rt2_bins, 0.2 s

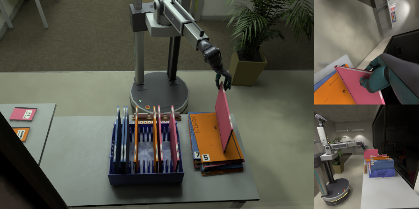R 774 154 287, 45 -19 -87, 9 98 -17, 9, tips 20 38 122, 22 65 122, 3 59 119, -13 61 120, -28 78 107. Base. Camera 1700 -514 1359, -62 18 -76, 24 97 3

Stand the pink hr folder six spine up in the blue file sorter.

0 128 128 128 128 128 128 219 127 128 128 128 128 128 128 128 128 128 128 128 129 127 129 128 128 128
